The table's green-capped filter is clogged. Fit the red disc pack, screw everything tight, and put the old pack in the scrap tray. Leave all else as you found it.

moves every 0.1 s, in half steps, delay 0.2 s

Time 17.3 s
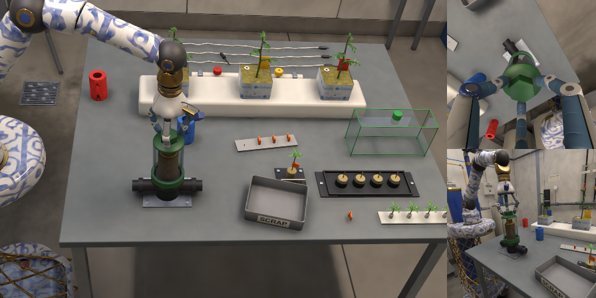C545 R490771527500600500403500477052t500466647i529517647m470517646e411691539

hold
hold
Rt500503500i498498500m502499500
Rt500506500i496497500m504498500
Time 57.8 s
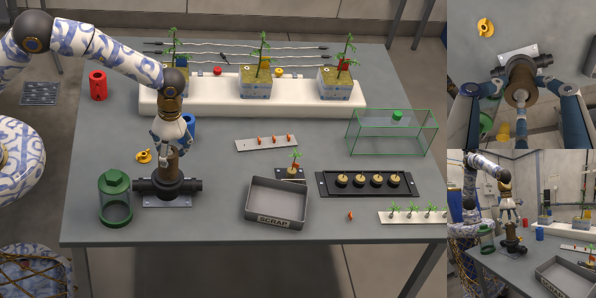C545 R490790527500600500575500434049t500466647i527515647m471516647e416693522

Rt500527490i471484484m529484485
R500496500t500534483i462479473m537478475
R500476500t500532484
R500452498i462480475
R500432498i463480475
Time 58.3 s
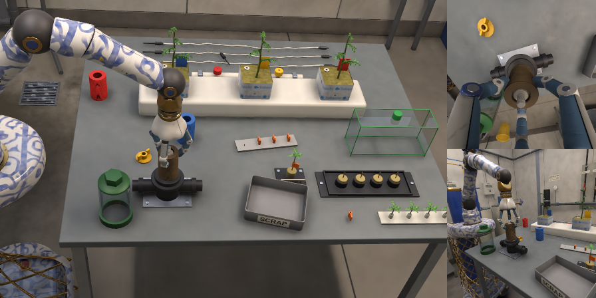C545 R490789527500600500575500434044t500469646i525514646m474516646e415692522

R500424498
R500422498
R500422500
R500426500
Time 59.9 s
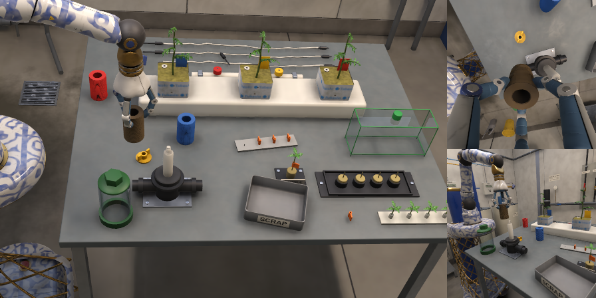C545 R461768539501600500575499434044t500470646i525514646m473516646e385677525

R432574528
R447584523
R465590516
R482592507
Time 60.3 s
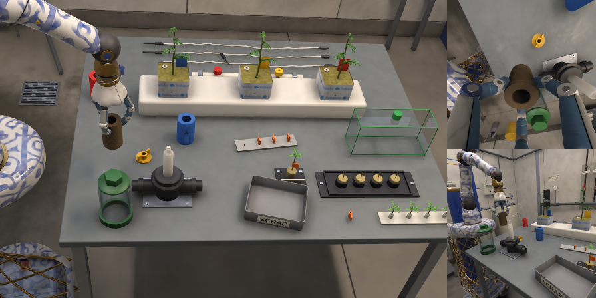C545 R445787546501600500575499434044t500470646i525514646m473516646e382676526

R494588502
R500566500
R500546500
R498530500e526512498
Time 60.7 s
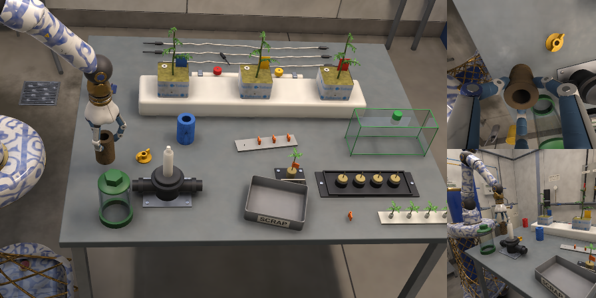C545 R443803547500600500575500434044t500470646i525514646m473516646e393680529

R500522500
R502516500
R500516500
hold
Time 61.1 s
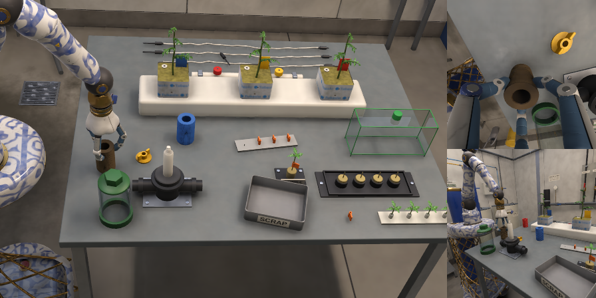C545 R443810547500600500575500434044t500470646i525514646m473516646e398682529

R500502498
hold
Ri462482475m536476475
R500502500t500523490i470486483m529481483
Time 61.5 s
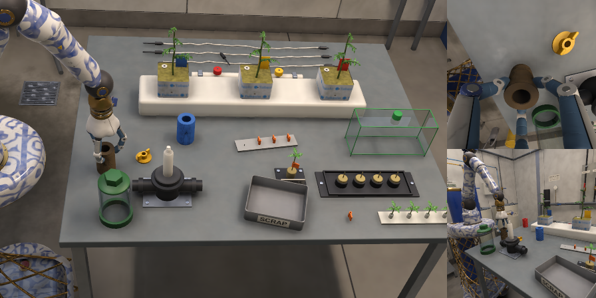C545 R443811547500600500575500434044t500470646i525514646m473516646e398682529

Rt500508497i489495496m511493496
R500502500500498500500t500499500i501500500m500500501
Rt500499500m499500500
R500500498t500499500i501501500m499501500
Rt500498500i501501500m499501500
R500494500t500495500i506504500m496502500
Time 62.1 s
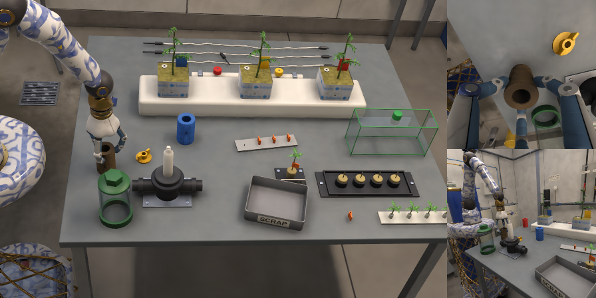C545 R443811547500600500576500435049t500467646i527515646m471517647e398682529

R500472500t500489500i511507500m492505500
R500450502500502500500t500492500i509505500m493504500
R498440506i505503500
R497444514
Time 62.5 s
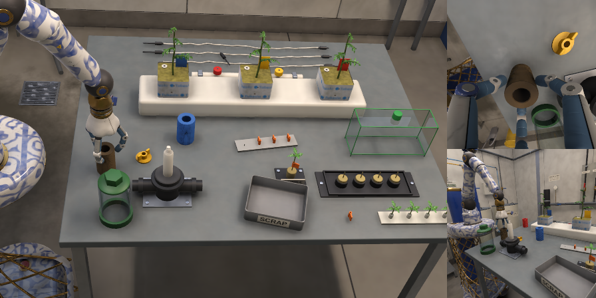C545 R443808547500600500576500435064t500459646i534520646m466520647e394680528

R494460532m499500500
R489478553
R483492579
R480498595
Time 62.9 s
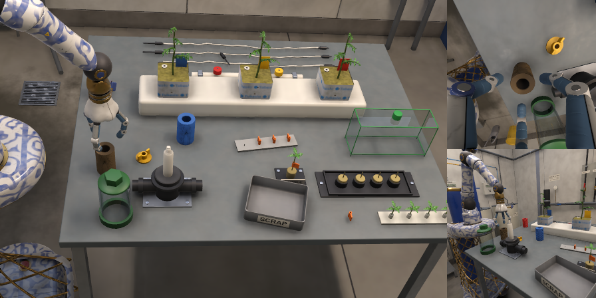C545 R442797551500600500575500434069t500457646i537521646m463522647e388678529

R480500607
R478500609
R476500609
R476500607
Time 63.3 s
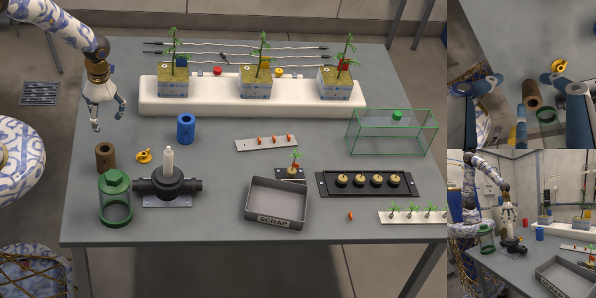C545 R438797572500600499575500434069t500457646i537521646m463521647e390680536

R478500607
R478500607
R478500605
R478500607
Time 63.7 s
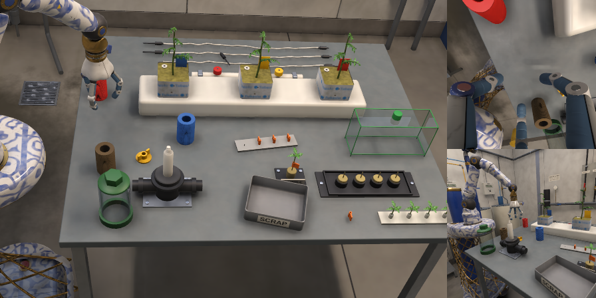C545 R433797595500600499575499434069t500457646i537521646m463521647e394684547

R480500605
R480500597
R483502579
R486508561
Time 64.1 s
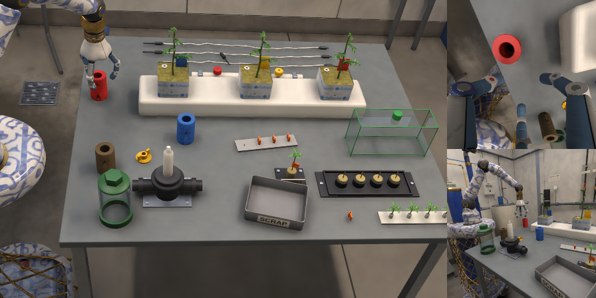C545 R428797617500600499575500434069t500457646i537521646m463521647e396690559

R492516536
R497520514
R500514504
R500506500
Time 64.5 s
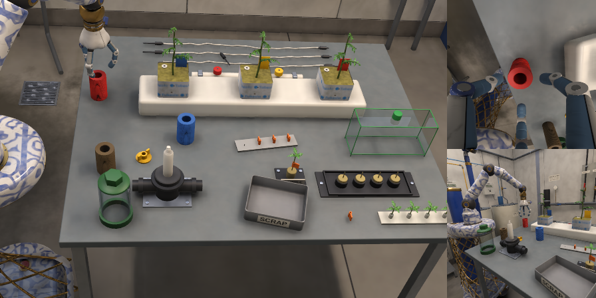C545 R426800628500600499575500434069t500457646i537521646m463521647e397694565

hold
hold
hold
hold
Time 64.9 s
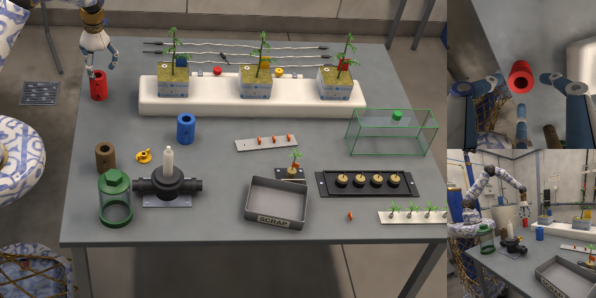C545 R426801628500600500575500434069t500457646i537521646m463521647e397695565

R500520498e512508503
R500542498
R500550498
R498544500
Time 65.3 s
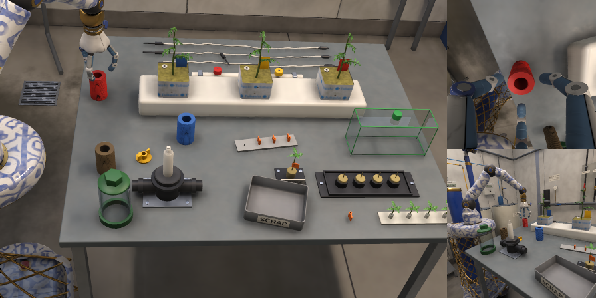C545 R426805628500600500575500434069t500457646i537521646m463521647e399696566

R498526500
hold
hold
hold
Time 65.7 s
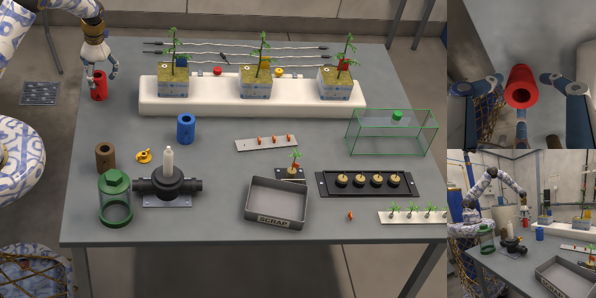C545 R425811628500600500575500434069t500457646i537521646m463521647e401699568

hold
Rt500502500i498499500m502499500
Rt500504500i496498500m504498500
hold
Rt500504500i496498500m504498500
Rt500504500i496498500m504497500
Rt500504500i496498500m504497500
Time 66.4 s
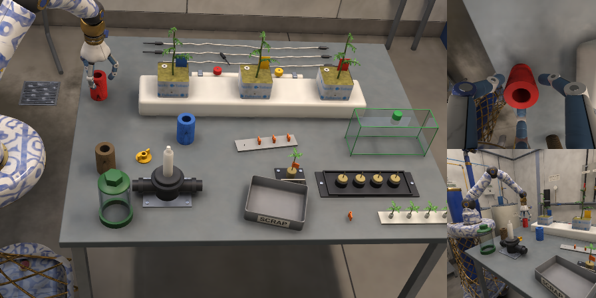C545 R425811628500600500575500434062t500461646i534520646m466520647e401699568

Rt500504500i496497500m504497500
Rt500504500i496497500m504498500
Rt500504500i496498500m504498500
Rt500504500i496498500m505498500
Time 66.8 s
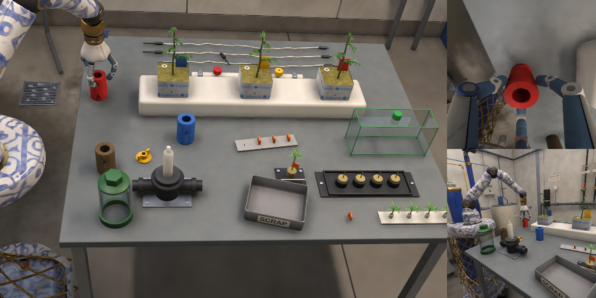C545 R425811628500600500575500434052t500466646i529517646m471517647e401699568

Rt500505499i493496498m508496498
Rt500517494i478487490m522487490
Rt500528487i465480478m534480478
Rt500531485i463479475m537478475
R500496498i464479476m536479476
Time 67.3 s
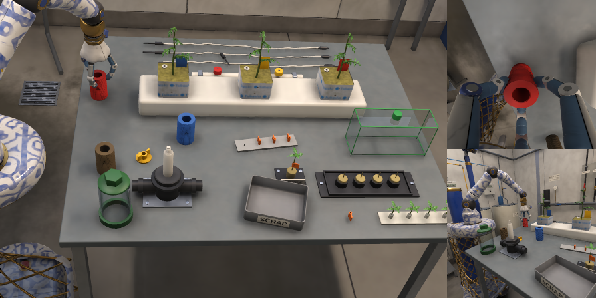C545 R425811628500600500575500434044t500469646i526515646m474515646e401699568

R500474498t500530485i465479477
R500448500
R500422500i465478477
R502408496
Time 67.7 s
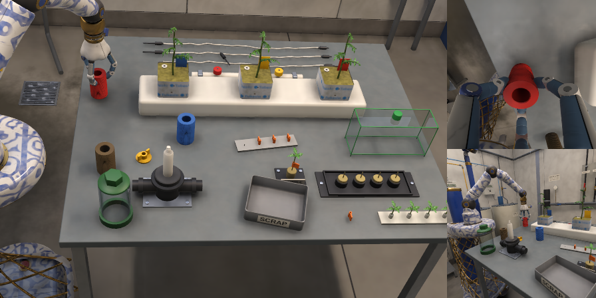C545 R425806628500600500575500434044t500470646i525515646m475515646e399696566

R511408483
R520418467
R533440446
R544454428
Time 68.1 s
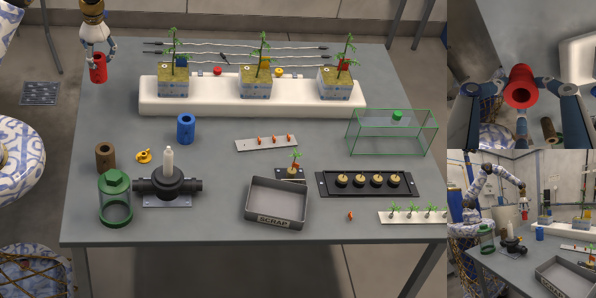C545 R428788624500600500575500434044t500470645i525515646m475515646e395689559

R553464417
R555468413
R557468411
R555468411m535478477
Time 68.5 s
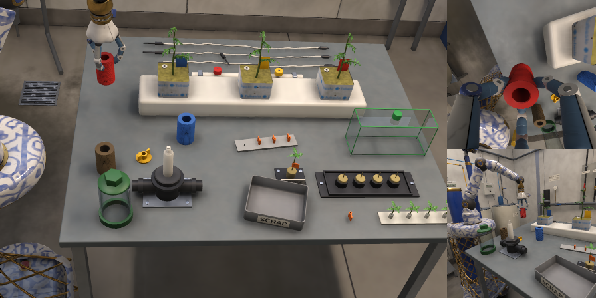C545 R438779608500600500575500434044t500470645i525515646m475515646e393684548

R555468409
R555470411
R555470411
R555470411
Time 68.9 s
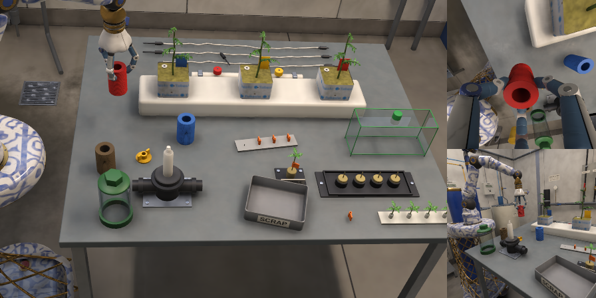C545 R450773589500600501575500434044t500470646i525515646m474515646e392681539

R555468411
R555468413
R555470413
R557470411
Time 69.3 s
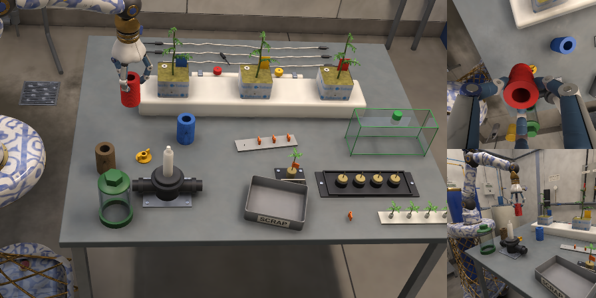C545 R462767571500600501575500434044t500470646i525515646m474515646e393680534

R555470411i466477477m535477476
R555470411e526510471
R555474411
R557480409
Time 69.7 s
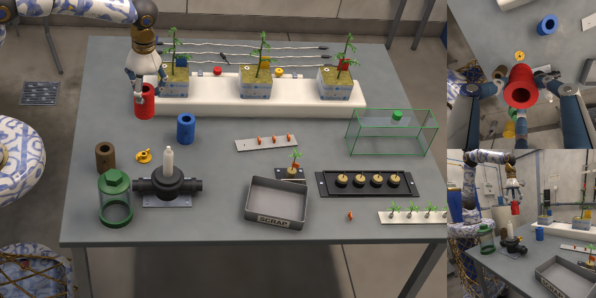C545 R474760552500600500575500434044t500469646i526515646m474515646e397681529

R555490413
R551498419
R542504436
R529508454
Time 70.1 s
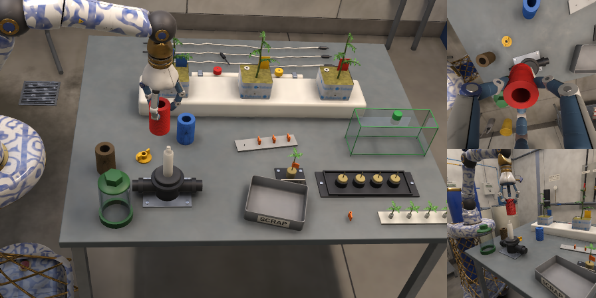C545 R487758532500600501575501434044t500469646i526515645m474515646e405686523

R516514473
R507518488
R502514498
hold
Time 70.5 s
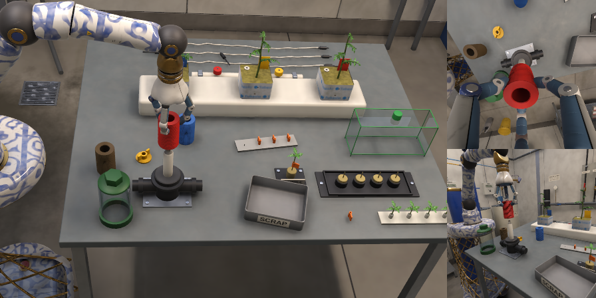C545 R490761527500600500575500434044t500469646i526515646m474515646e409688521

hold
hold
R500510500
R500522500
R498528500
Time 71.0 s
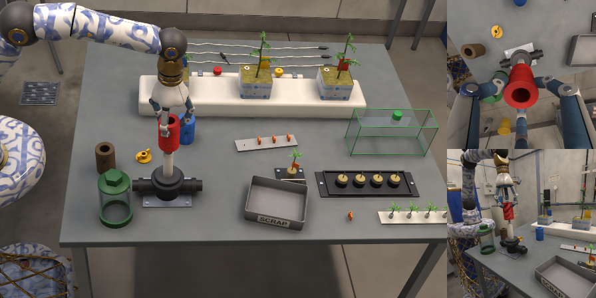C545 R490762527500600500575500434044t500469646i526515645m474515646e409688521

R498526500i466476477m534476476
R498524500
R500524500
R500528500
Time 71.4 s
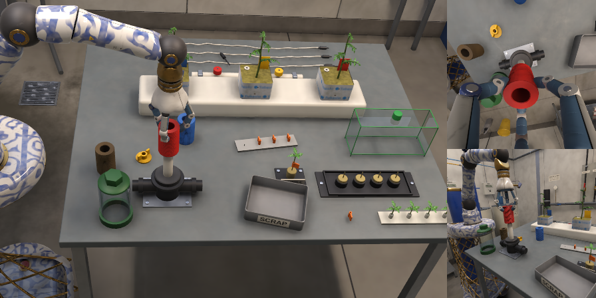C545 R490768527500600500575500434044t500469646i525515646m474515646e410689521

R500534500
R500548498
R500560498
R502558500
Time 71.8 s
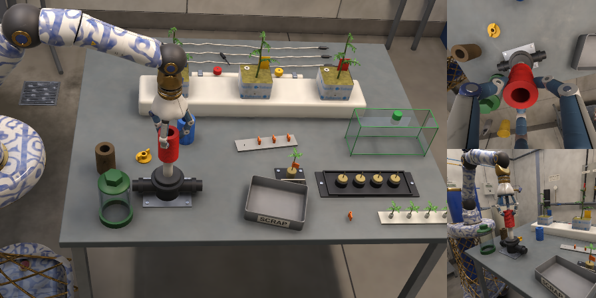C545 R490775527500600500575500434044t500469646i525515645m474514646e412690521

R500548500
R500534500
R500524500
R500518500
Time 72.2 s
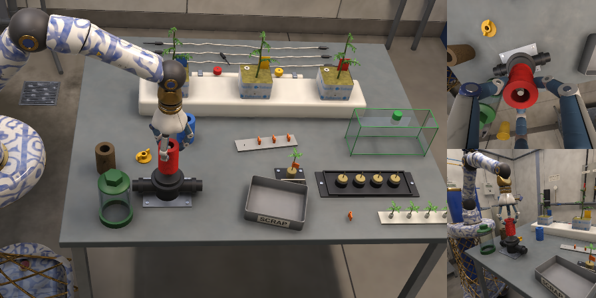C545 R490786527500600500575500434044t500469646i525515645m474514646e415692521

R500516500i467476478m534477477
R500510500
hold
hold
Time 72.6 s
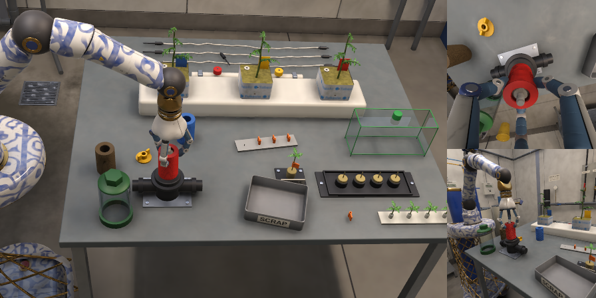C545 R490790527500600500575500434044t500469646i525514646m474514646e416693521

Rt500516494i482487491m519487491
R500500500500498500500t500501500i499500500m501500500
Rt500499500i501500500m499500500
Rt500499500i501501500m499501500
R498498500t500499500i501500500m499500500
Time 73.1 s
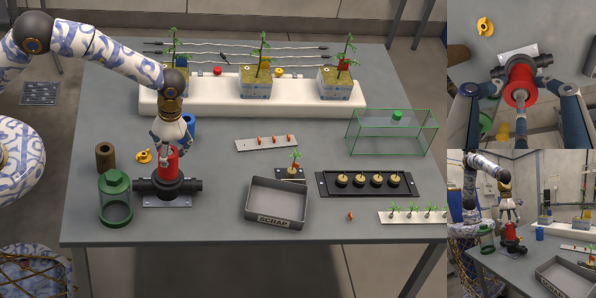C545 R490790527500600500576500435048t500467646i527516646m472516646e416693521

R498492500t500498500i501501500m498501500
R500472500t500494500i506503500m494503500
R500450500
R498438502500502500500t500498500
R496438506
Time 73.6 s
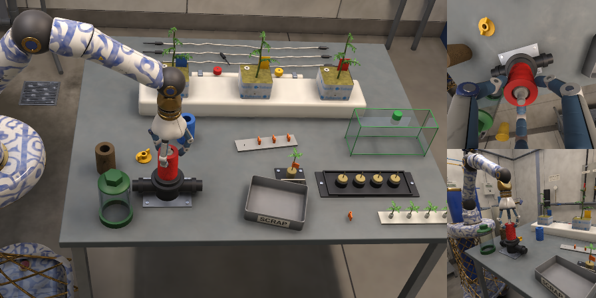C545 R490785527500600500576500435059t500461646i532518646m468518646e414692521

R489456517m500501500
R480476533
R467494554
R456506572
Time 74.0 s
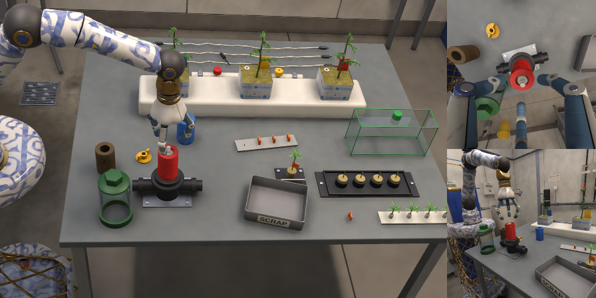C545 R488776529500600500575500434061t500462646i534519646m466519646e410688523

R453528577500502500500
R455552576
R458570570
R462582562
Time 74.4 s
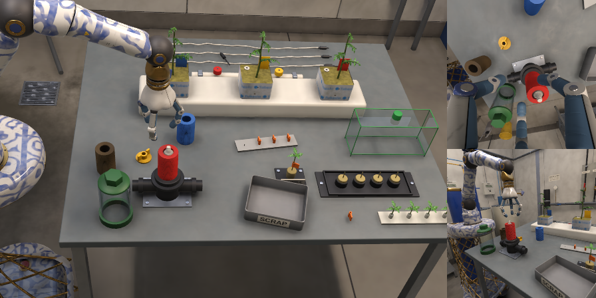C545 R479779544500600500575500433061t500462646i534519646m467520646e405686528

R467588552
R471592544
R480588533
R489578519e535528512
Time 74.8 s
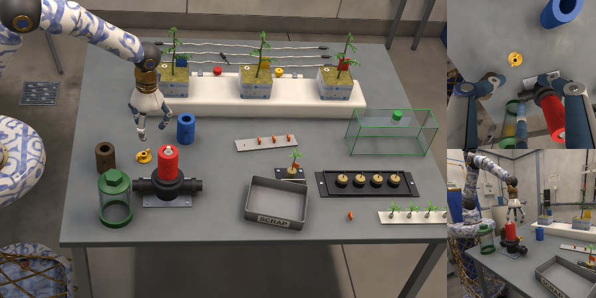C545 R471797556500600500575500433061t500462646i534519646m467520646e409689534

R496558508
R498538500
R500518500
hold
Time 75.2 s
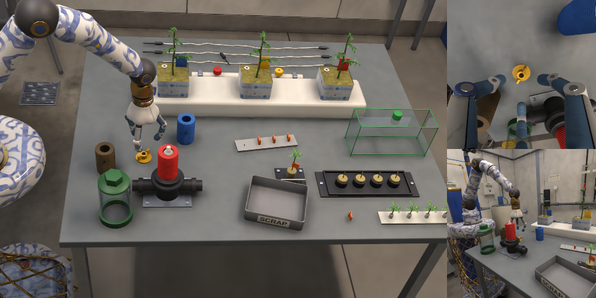C545 R469812560500600500574500433061t500462646i534519646m467520646e415694536

hold
hold
hold
R500520498500498500500t500502500i498499500m502499500
R500540498t500504500i496498500m504498500
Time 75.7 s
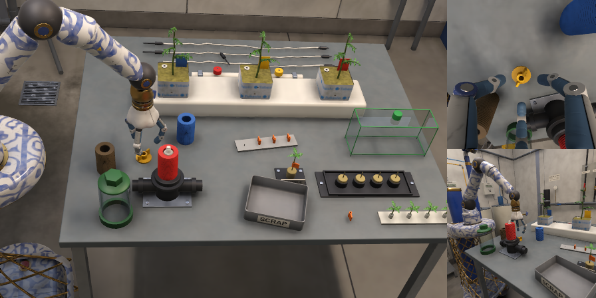C545 R469813560500600500575500433061t500462646i534519646m467520646e415694536

R500542498500498500500m504497500
R500534500t500504500i496498500m504497500
R500530500t500504500i496498500m503498500
R500526500t500502500m504498499
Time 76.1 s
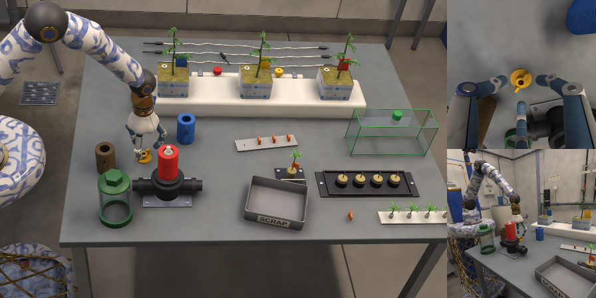C545 R469820560500600500575500434053t500465646i530517646m470517646e419698538

R500516500t500512497i485491495m516491495
Rt500502500i497498500m503498500
Rt500510497i488493495m512493495
R500500500t500495502i507504503m493504503
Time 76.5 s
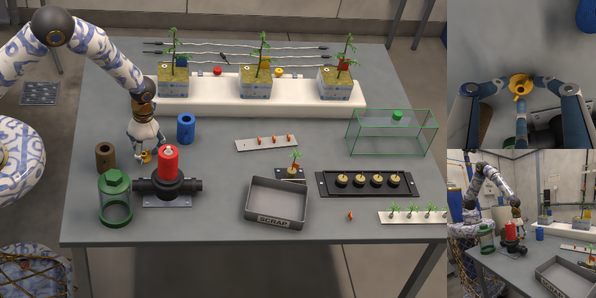C545 R469825560500600500575500434033t500474645i521512644m480512644e421700538

Rt500498502i502501503m498502503
Rt500500502i501501503m499501503
hold
Rt500505500i495497500m504497500
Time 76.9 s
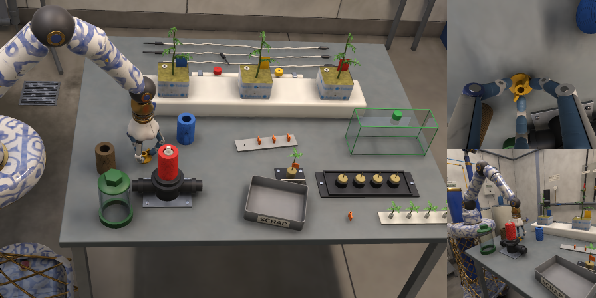C545 R469825560500600500575500434037t500472646i523513647m478513647e421700538

Rt500505500i496497500m504497500
Rt500505500i496497500m504497500
Rt500505500i495497500m505497500
Rt500505500i495498500m505497500
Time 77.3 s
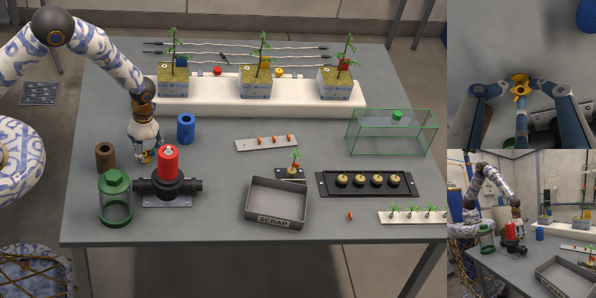C545 R469825560500600500575500434025t500479646i518510647m483510647e421700538

Rt500499500i495497500m501500500
Rt500502499i497498498m504498498
Rt500507497i492495495m509495495
Rt500512495i488493492m513492492
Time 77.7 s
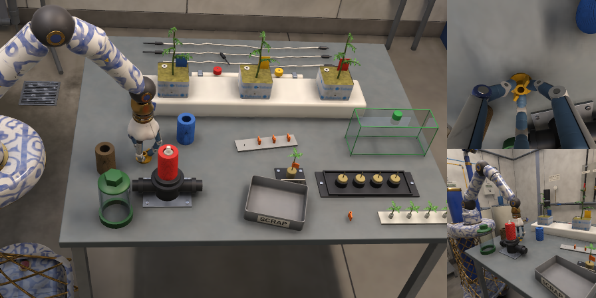C545 R469825560500600500575500434019t500480647i514508647m485509647e421700538

Ri487492492m514491492
Rt500511495i488493493m513492493
hold
hold
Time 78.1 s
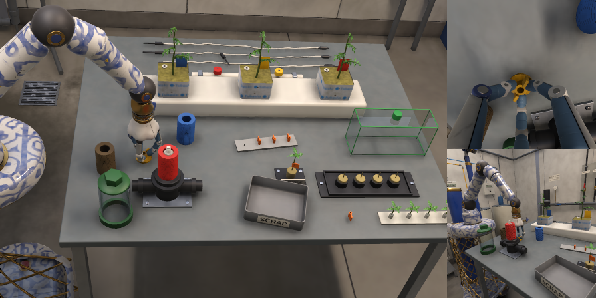C545 R469825560500600500575500434016t500482646i513507646m487508646e421700538

R500476500
R500450500
R500422498
R500408496
R507400486500496500500
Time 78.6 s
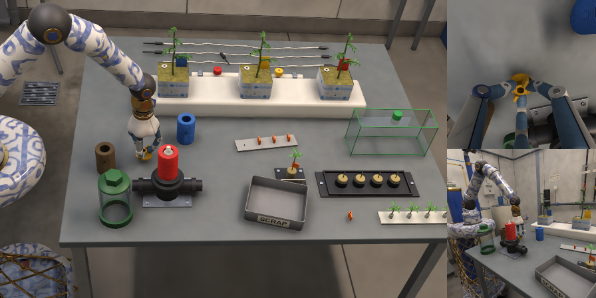C545 R469818560500600500576500434016t500482646i513507646m487508646e416695537

R513398477500490502500t500511495m512491493
R522404465500486502500
R527408455500482502500
R529414450498480500500i489492494
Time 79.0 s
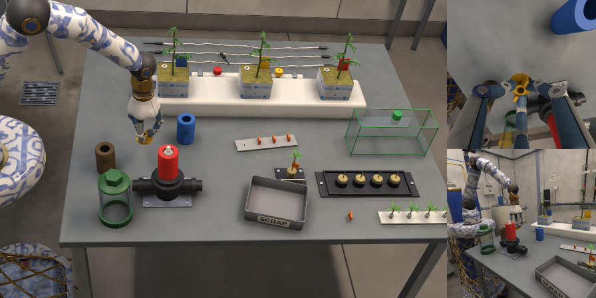C545 R471797556500600500578500438016t500482646i513508646m487508646e407687532

R533416448498480500500
R533426448500480500500
R535442444500482502500
R540464434500482502500
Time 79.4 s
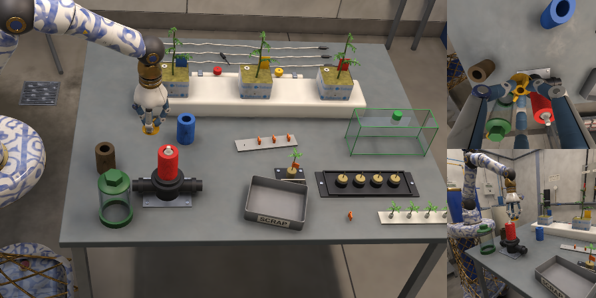C545 R478779546501600500586500450016t500482646i513507646m487507646e404685526

R544486430498482500500
R540500436498486500500
R529508452500490500500
R518514471500492500500
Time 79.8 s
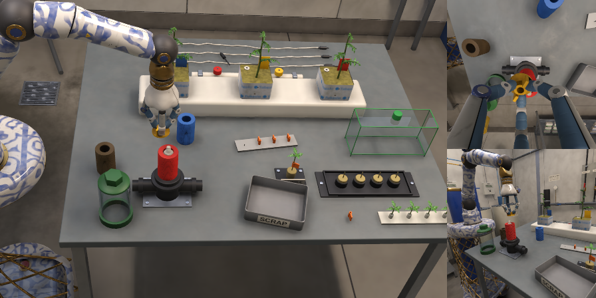C545 R486772532500600500592500462016t500482646i513507646m487507646e409688522

R509518485
Re504504492
R500504498
R500500500
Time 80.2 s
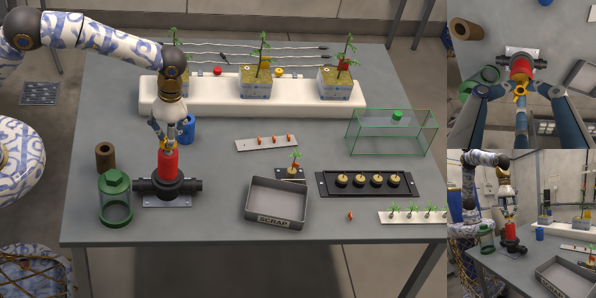C545 R490776527499600500594501466016t500482646i513507646m487507646e412690520

hold
hold
Rt500512494i490492494m511490493
R500500500
